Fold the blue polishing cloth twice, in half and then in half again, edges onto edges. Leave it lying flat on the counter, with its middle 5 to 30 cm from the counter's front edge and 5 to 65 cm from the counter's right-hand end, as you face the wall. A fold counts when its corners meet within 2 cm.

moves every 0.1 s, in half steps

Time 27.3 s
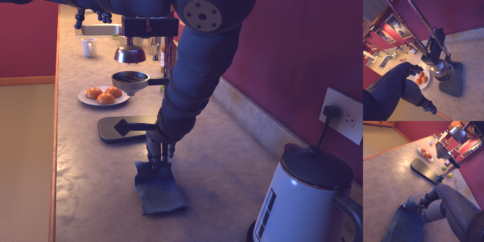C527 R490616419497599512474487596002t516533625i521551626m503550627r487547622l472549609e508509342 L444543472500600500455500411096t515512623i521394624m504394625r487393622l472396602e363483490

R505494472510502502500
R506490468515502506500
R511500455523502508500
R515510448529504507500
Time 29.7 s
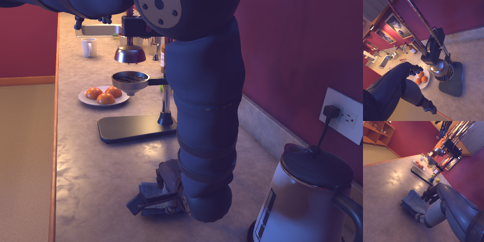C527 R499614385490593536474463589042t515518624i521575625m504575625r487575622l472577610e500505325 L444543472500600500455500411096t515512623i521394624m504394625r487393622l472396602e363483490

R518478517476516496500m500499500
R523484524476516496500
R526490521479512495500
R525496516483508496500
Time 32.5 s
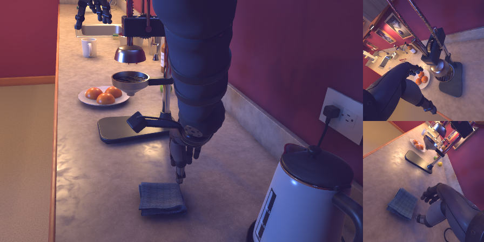C527 R504600391500600508488492599041t515519624i521574625m504574625r487575621l472577610e495491319 L444543472500600500455500411096t515512623i521394624m504394625r487393622l472396602e363483490

R504450458512500503500
R501472478506500501500
R501490494
hold
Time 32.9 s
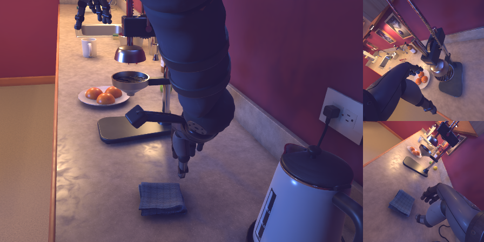C527 R505593386498599514489486598041t515519624i521574625m504574625r487575621l472577610e489486314 L444543472500600500455500411096t515512623i521394624m504394625r487393622l472396602e363483490

R500502500500500500500
hold
hold
R500498500
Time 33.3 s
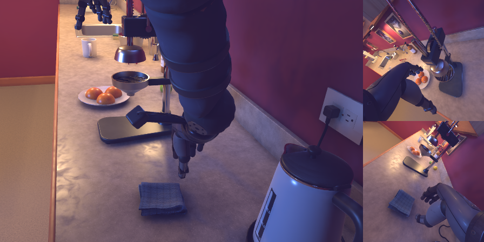C527 R505593386498599514489486598041t515519624i521574625m504574625r487575621l472577610e489486314 L444543472500600500455500411096t515512623i521394624m504394625r487393622l472396602e363483490

hold
hold
hold
hold
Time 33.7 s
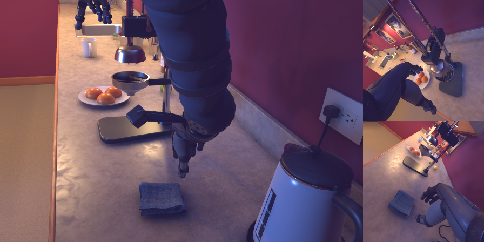C527 R505593386498599514489486598041t515519624i521574625m504574625r487575621l472577610e489486314 L444543472500600500455500411096t515512623i521394624m504394625r487393622l472396602e363483490

hold
hold
hold
hold
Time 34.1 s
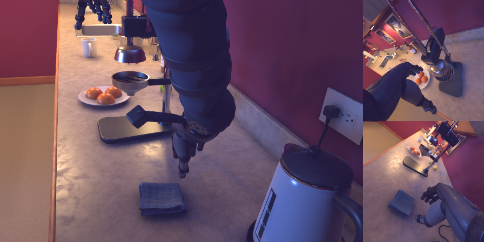C527 R505593386498599514489486598041t515519624i521574625m504574625r487575621l472577610e489486314 L444543472500600500455500411096t515512623i521394624m504394625r487393622l472396602e363483490

hold
hold
hold
hold
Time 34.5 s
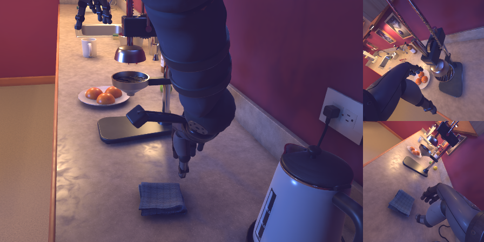C527 R505593386498599514489486598041t515519624i521574625m504574625r487575621l472577610e489486314 L444543472500600500455500411096t515512623i521394624m504394625r487393622l472396602e363483490

done
